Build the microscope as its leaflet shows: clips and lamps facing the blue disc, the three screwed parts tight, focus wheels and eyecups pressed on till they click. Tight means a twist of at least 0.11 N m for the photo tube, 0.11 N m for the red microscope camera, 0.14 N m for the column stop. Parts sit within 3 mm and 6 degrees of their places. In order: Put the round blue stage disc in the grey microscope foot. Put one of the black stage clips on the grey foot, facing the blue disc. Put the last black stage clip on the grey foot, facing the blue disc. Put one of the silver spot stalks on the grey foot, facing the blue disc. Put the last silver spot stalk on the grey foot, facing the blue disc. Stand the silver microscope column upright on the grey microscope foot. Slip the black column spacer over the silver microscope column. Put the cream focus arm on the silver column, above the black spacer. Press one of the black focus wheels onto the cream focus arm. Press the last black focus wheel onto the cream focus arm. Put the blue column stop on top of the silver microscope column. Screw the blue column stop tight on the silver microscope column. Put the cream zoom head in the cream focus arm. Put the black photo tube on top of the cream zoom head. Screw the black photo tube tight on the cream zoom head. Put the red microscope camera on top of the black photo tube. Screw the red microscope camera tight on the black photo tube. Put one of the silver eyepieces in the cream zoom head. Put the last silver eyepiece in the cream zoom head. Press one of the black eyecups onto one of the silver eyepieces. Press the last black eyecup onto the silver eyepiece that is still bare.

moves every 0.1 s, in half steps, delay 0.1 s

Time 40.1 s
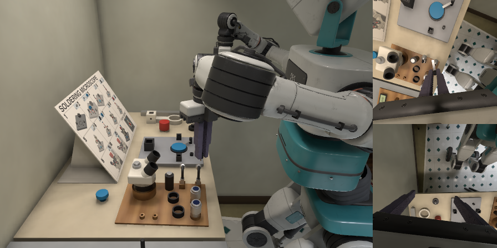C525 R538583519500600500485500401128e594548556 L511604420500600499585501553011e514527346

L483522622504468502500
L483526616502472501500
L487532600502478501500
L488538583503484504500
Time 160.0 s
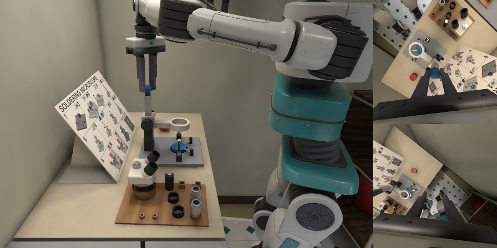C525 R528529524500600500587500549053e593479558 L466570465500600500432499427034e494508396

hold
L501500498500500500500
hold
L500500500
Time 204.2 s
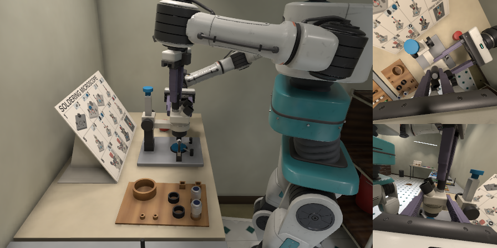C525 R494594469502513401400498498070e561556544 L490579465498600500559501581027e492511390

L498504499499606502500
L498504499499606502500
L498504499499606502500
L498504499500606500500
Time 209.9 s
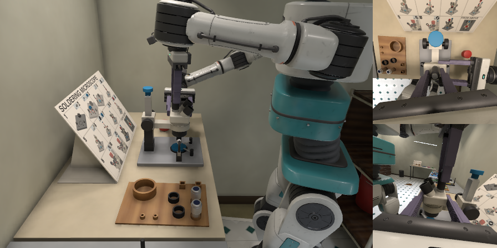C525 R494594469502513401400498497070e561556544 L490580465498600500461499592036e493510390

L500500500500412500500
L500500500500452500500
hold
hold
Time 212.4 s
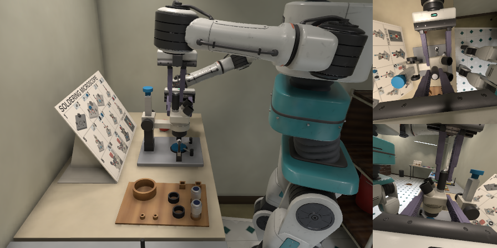C525 R494594469502514401400498497070e561556544 L490580466498600501599502487027e492513390

L498500499498604499500
L498500499498604499500
L498502499500604500500
L498502499500604500500
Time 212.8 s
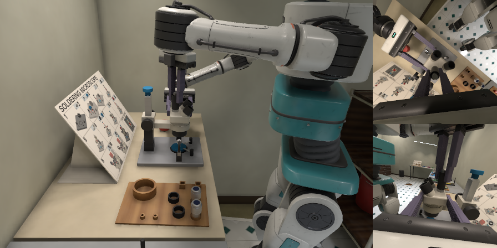C525 R494594469502513401400498497070e561556544 L490580466499600501559501419027e492514390

L498500499497604501500
L498500499497604501500
L498500499498606499500
L498500499498606499500
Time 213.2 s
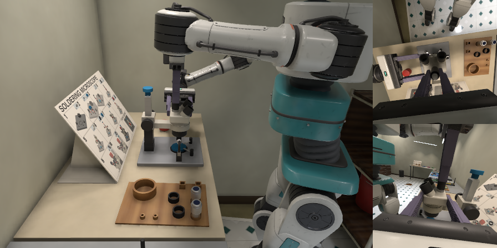C525 R494594469502513401400498497070e561556544 L490580465499600500483500401027e492515390

L497502501497604501500
L499502502498604499500
L499500502500604500500
L500500500500588500500
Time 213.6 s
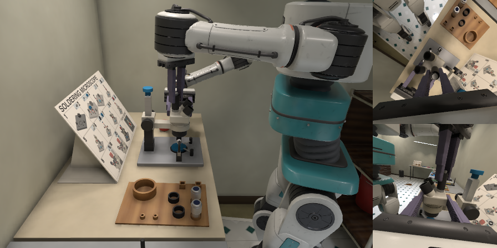C525 R494594469502513401400498498070e561556544 L490580465499600500417499444027e492515390

L499500502500546500500
L499500502500514500500
hold
hold
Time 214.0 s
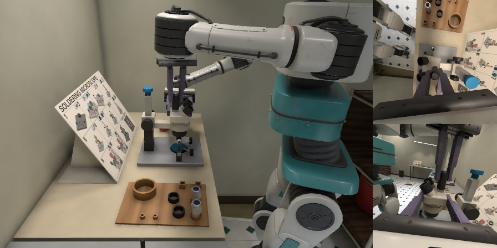C525 R494594469502513401400498498070e561556544 L490580465499600500404499473027e492516390

L500500500500498500515
L500500500500498500509
hold
hold
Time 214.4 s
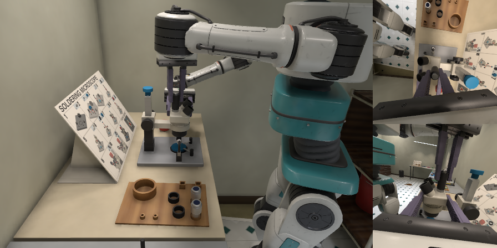C525 R494594469502513401400498498070e561556544 L490580465499600500404499472027e492515390

hold
hold
L500500500500484500500
L500500500502444501500
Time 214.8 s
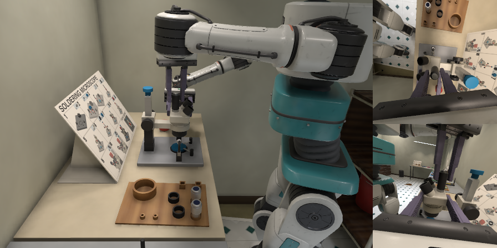C525 R494594469502513401400498498070e561556544 L490580465499600500405499470036e492515390

L500500500503410499500
L500500500503396499500
L500502500503394499500
L500502500500396500500e501490498
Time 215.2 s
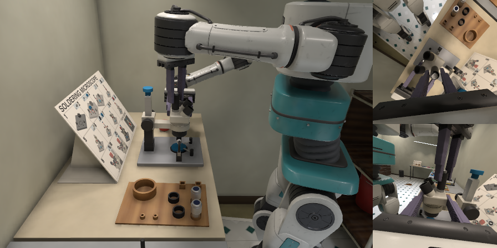C525 R494594469502513401400498498070e561556544 L490580465499600501445500417036e492515390

L500500500501396498500
L499498502503396499500
L500500500502396501500
L500500500502396501500
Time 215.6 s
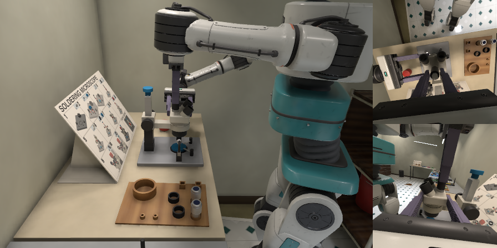C525 R494594469502513401400498498070e561556544 L490580465499600501521501402036e492514390

L500500500503396499500
L500500500503396499500
L500500500503396499500
L500500500502396501500
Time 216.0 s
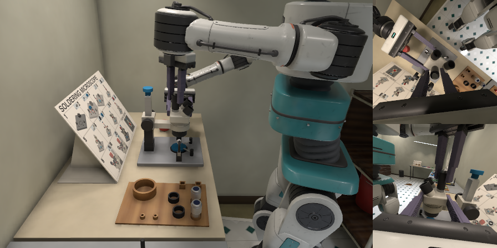C525 R494594469502513401400498498070e561556544 L490580466499600501585502448036e492514390

L500500500500394500500
L500500500503396499500
L500500500503396499500
L500500500502396501500
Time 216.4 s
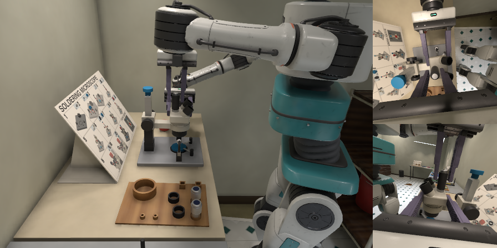C525 R494594469502513401400498498070e561556544 L490580465498600501597501525036e492513390

L500500500502396501500e502486501
L500500500503396499500
L500500500503396499500
L498500499500394500500
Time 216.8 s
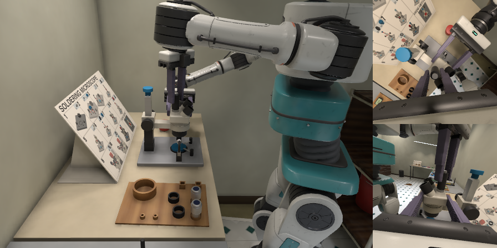C525 R494594469502513401400498498070e561556544 L490580466498600501549500587036e492511390

L500500500500394500500
L500500500503396499500
L500500500503396499500
L500500500502396501500
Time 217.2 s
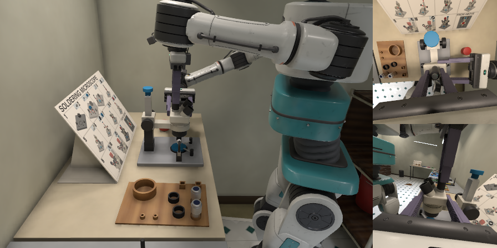C525 R494594469502513401400498498070e561556544 L490580465498600500471499596036e493510390

L500500500502412501500
L500500500500454500500
hold
hold
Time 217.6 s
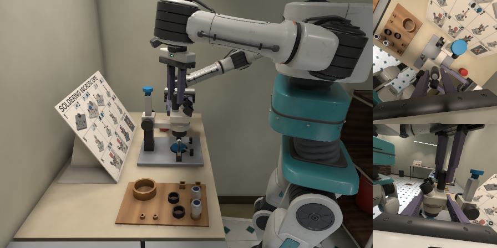C525 R494594469502513401400498498070e561556544 L490580465498600500428499569036e493509391

L500500500500500500464
hold
hold
hold
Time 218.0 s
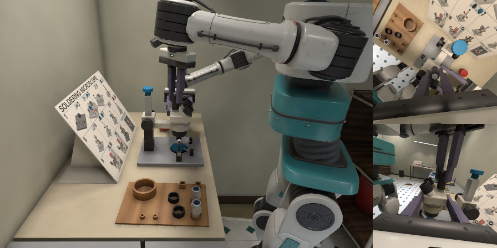C525 R494594469502513401400498498070e561556544 L490580465498600500428499569027e493509391

hold
hold
L500500500500518500500
L500500500500558500500
L500500500498590499500
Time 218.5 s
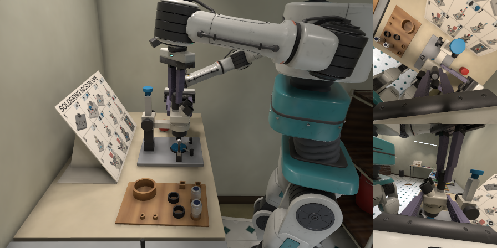C525 R494594469502513401400498498070e561556544 L490580465498600500443499582027e493510390

L500500500498602499500
L500500500498604499500
L500500500498604499500
L500500500498606499500
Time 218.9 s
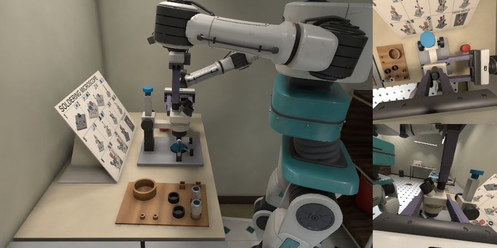C525 R494594469502513401400498498070e561556544 L490580466498600500519500598027e492511390

L501500498498606499500
L501500498498604499500
L501500498498604499500
L501500498498604499500
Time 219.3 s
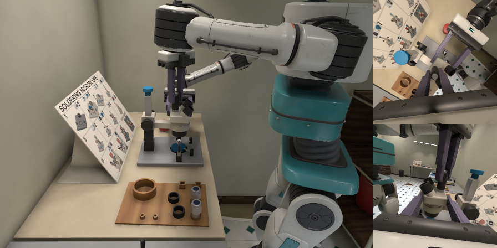C525 R494594469502513401400498498070e561556544 L490580466498600501584501554027e492513390

L500500500497604501500
R500500500500500500500 L500500500497604501500
L500500500498604499500
L498500499498606499500
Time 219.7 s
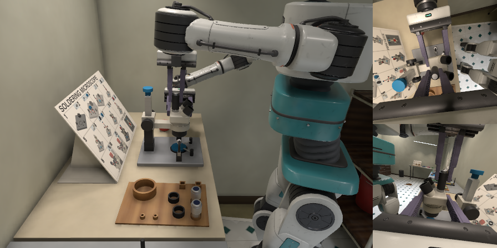C525 R494594469502513401400498498070e561556544 L490580466499600501597502477027e492514390

L498500499497606501500e500498500
L498500499499604502500
L498500499499604502500
L498500499497604501500
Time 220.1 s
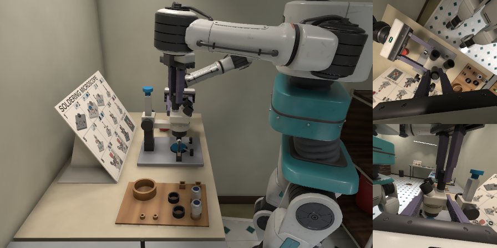C525 R494594469502513401400498498070e561556544 L490580465499600501550501414027e492514390

L498500499497604501500
L498500499499604502500
L498500499500604500500
L499500502497604501500
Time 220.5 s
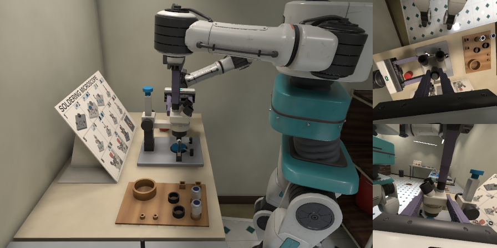C525 R494594469502513401400498498070e561556544 L490580465499600500473500404027e492515390

L499500502499604502500
L499500502500606500500
L499500502498606499500
L499500502500588500500
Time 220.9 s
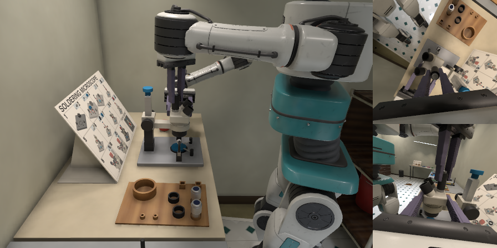C525 R493594469502513401400498498070e561556544 L490580465499600500412499453027e492515391

L500500500500546500500
hold
hold
L500500500500500500515
L500500500500500500509
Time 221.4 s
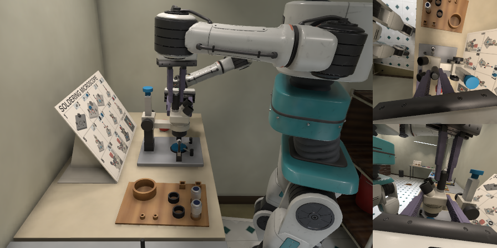C525 R494594469502513401400498498070e561556544 L490580465499600500404499472027e492516390

hold
hold
hold
hold
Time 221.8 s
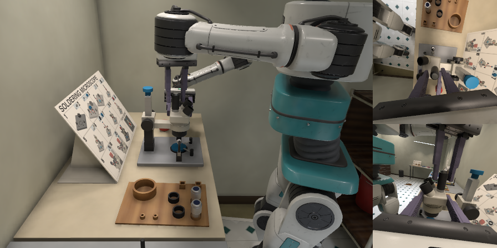C525 R494594469502513401400498498070e561556544 L490580465499600500404499472036e492516390

L500500500500498500500
L500500500502464501500
L500500500503422499500
L500500500503400499500
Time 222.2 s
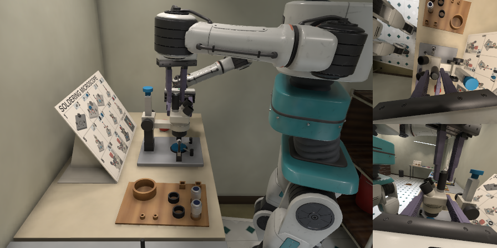C525 R494594469502513401400498498070e561556544 L490580465499600500412499453036e492516390

L500500500501396498500
L500500500500396500500e501492498
L500500500502396501500
L500500500503396499500
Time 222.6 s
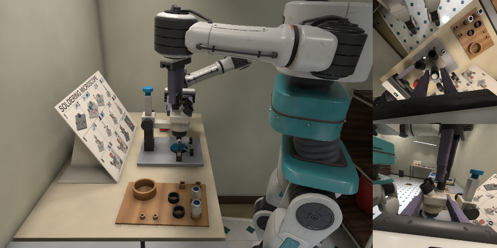C525 R494594469502513401400498498070e561556544 L490580465499600500472500404036e492515390

L500500500503396499500
L500500500503394499500
L499500502502394501500
L500500500502396501500
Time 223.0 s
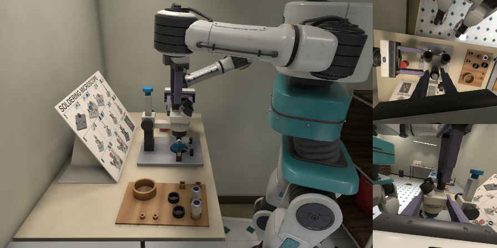C525 R494594469502513401400498498070e561556544 L490580465499600501550501413036e492514390

L500500500503396499500
L500500500503396499500
L500500500503396499500e501488503
L500500500503396499500
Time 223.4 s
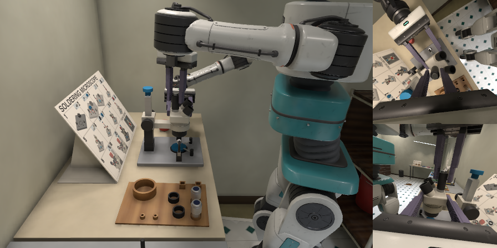C525 R494594469502513401400498498070e561556544 L490580466498600501597502476036e492513390

L500500500503396499500
L500500500500396500500
L500500500500396500500
L500500500503396499500
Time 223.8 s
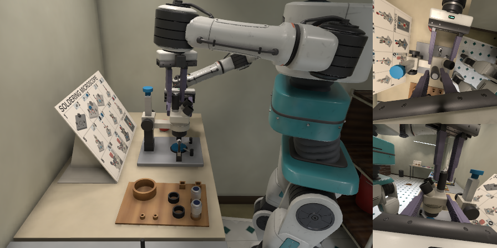C525 R494594469502513401400498498070e561556544 L490580466498600500585502553036e492512390

L500500500503396499500
L500500500502396501500
L500500500502396501500
L500500500502396501500
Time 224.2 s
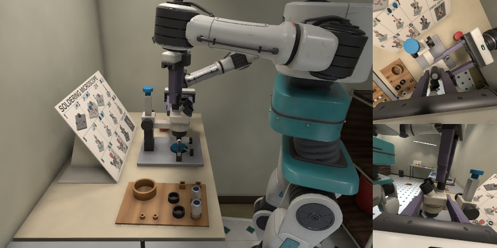C525 R494594469502513401400498498070e561556544 L490580466498600500521500598036e492511390

L500500500501394498500
L500500500501394498500
L501500498502398501500
L501500498502432501500
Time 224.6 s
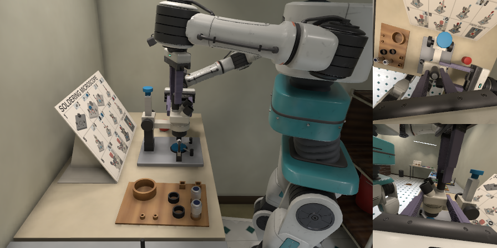C525 R494594469502513401400498498070e561556544 L490580466499600500444499583036e493510390

L498500499500474500500
hold
L502500501500502500464
hold
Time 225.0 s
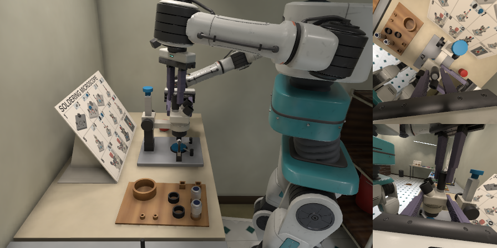C525 R494594469502513401400498498070e561556544 L490580465498600500427499569036e493510390

hold
hold
hold
hold
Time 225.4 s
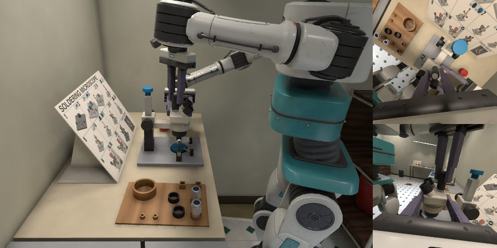C525 R494594469502513401400498498070e561556544 L490580465498600500428499569027e493510390

L500500500500502500500
L500500500500536500500
L500500500498578499500
L500500500498600499500
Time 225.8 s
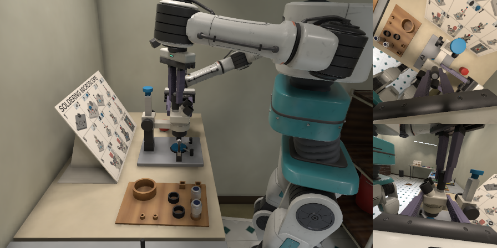C525 R494594469502513401400498498070e561556544 L490580465498600500443499582027e492511390

L500500500498604499500
L500500500497604501500
L500500500497604501500
L500500500498604499500
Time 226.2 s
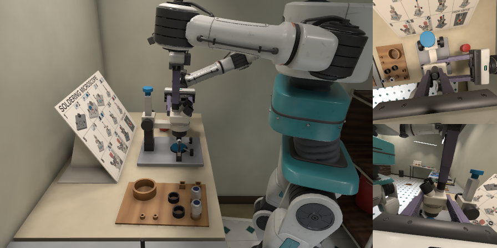C525 R494594469502513401400498498070e561556544 L490580465498600500519500598027e492512390

L500500500498604499500
L500500500499604502500e500496500
L500500500499604502500
L500500500498606499500
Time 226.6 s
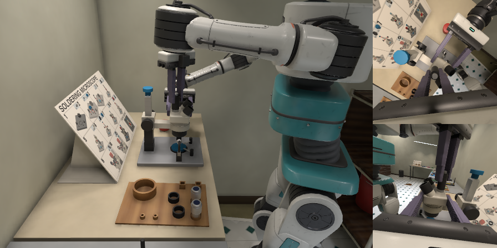C525 R494594469502513401400498498070e561556544 L490580465498600501584501554027e492512390

L500500500498606499500
L500500500499604502500
L500500500499604502500
L500500500498604499500
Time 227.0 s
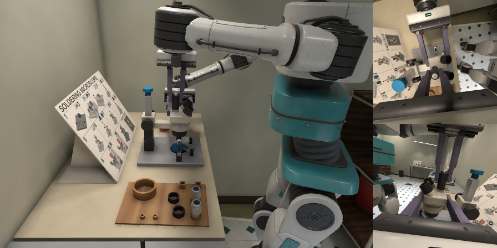C525 R494594469502513401400498498070e561556544 L490580465498600501597502477027e492513390

L500500500498604499500
L500500500500604500500
L500500500500604500500
L500500500500606500500
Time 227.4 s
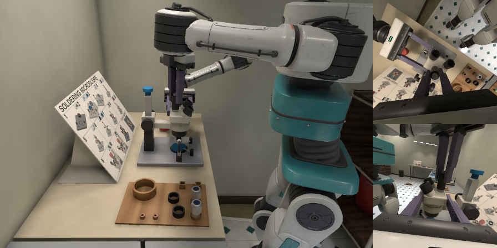C525 R494594469502513401400498498070e561556544 L490580465499600501551501414027e492515390

L500500500498606499500
L500500500498604499500
L500500500500604500500
L500500500500604500500
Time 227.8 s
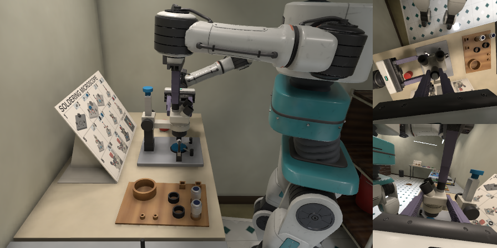C525 R494594469502513401400498498070e561556544 L490580465499600500473500404027e492515390

L500500500498604499500
L500500500498604499500
L500500500498602499500
L500500500500570500500
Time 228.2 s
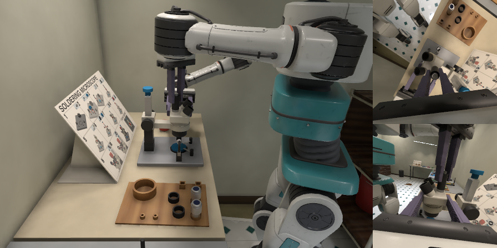C525 R494594469502513401400498498070e561556544 L490580465499600500412499452027e492516390

L500500500500526500500
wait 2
L500500500500500500514
L500500500500500500509
hold
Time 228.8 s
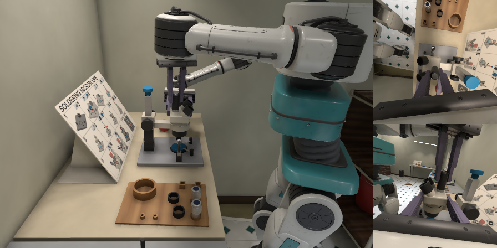C525 R494594469502513401400498498070e561556544 L490580465499600500404499472027e492516390

hold
hold
hold
L500500500500484500500
L500500500503442499500
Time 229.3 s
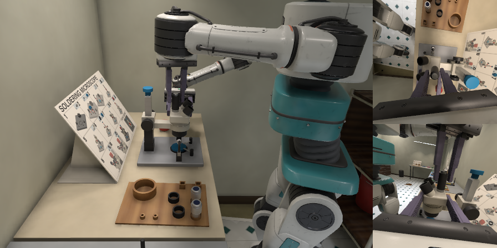C525 R494594469502513401400498498070e561556544 L490580465499600500404499470036e492516390

L500500500503408499500e500490500
L500500500500398500500
L500500500502396501500
L500500500503396499500
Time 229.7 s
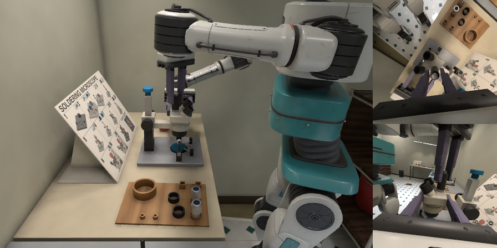C525 R494594469502513401400498498070e561556544 L490580466499600500444499417036e492515390

L500500500503396499500
L500500500503394499500
L500500500503394499500
L500500500503396499500
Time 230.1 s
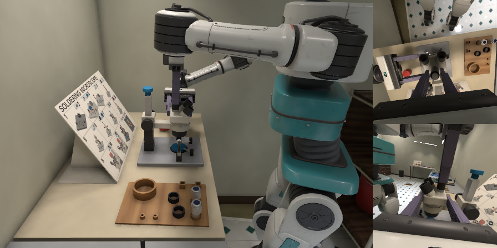C525 R494594469502513401400498498070e561556544 L490580465499600501522501402036e492514390

L500500500500396500500
L500500500500396500500
L500500500503396499500
L500500500503396499500
